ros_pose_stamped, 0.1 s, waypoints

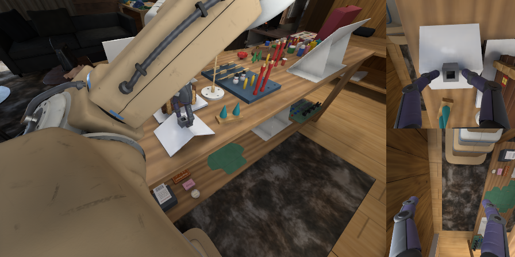R 366 -178 211, 0 0 -100, 0 100 0, 126, tips 0 -74 146, 0 74 147. L 291 424 78, 0 0 -100, 2 100 0, 44, tips 0 31 146, 0 -30 146. Base. Head 55 45. Camera 87 67 443, 40 58 -71, 82 -57 0
right_pose: {position: {x: 0.3664, y: -0.1778, z: 0.2114}, orientation: {x: 0.000, y: -1.000, z: 0.000, w: 0.001}}
right_gripper: {position: 0.1261}
right_thumb: {thumb_x: 0.0000, thumb_y: -0.0744, thumb_z: 0.1461}
right_index: {index_x: 0.0000, index_y: 0.0737, index_z: 0.1467}
left_pose: {position: {x: 0.2908, y: 0.4239, z: 0.0783}, orientation: {x: 0.010, y: 1.000, z: 0.000, w: 0.001}}
left_gripper: {position: 0.0443}
left_thumb: {thumb_x: 0.0000, thumb_y: 0.0306, thumb_z: 0.1461}
left_index: {index_x: 0.0000, index_y: -0.0302, index_z: 0.1463}
base: {forward: 0.0000, left: 0.0000, turn_left: 0.000}
head: {pan: 0.961, tilt: 0.786}

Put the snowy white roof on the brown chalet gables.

right_pose: {position: {x: 0.3671, y: -0.1776, z: 0.2108}, orientation: {x: 0.000, y: -1.000, z: -0.001, w: 0.001}}
right_index: {index_x: 0.0000, index_y: 0.0736, index_z: 0.1467}
left_pose: {position: {x: 0.2907, y: 0.4240, z: 0.0783}, orientation: {x: 0.010, y: 1.000, z: 0.001, w: 0.003}}
left_gripper: {position: 0.0363}
left_thumb: {thumb_x: 0.0000, thumb_y: 0.0276, thumb_z: 0.1461}
left_index: {index_x: 0.0000, index_y: -0.0272, index_z: 0.1463}
base: {forward: -0.0006, left: 0.0000, turn_left: 0.000}
head: {pan: 0.947, tilt: 0.785}
